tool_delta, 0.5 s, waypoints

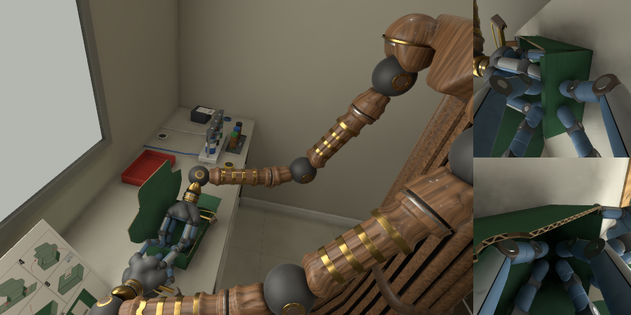R -135 816 591, -23 63 -74, -81 -55 -22, 22, tips 0 -21 179, 21 0 179, 0 21 179, -21 0 179. L -145 777 548, 26 39 89, 60 65 -46, 40, tips 0 29 178, 32 -1 180, 1 -31 179, -27 -2 177. Base. Camera 846, 6 56 83, 99 -12 0

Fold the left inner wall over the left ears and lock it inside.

R504500506500500500524t500495502i521509506m509519506r496498502 L497505508500501501501t500505502i496504498m497503499r494496503 B500500500
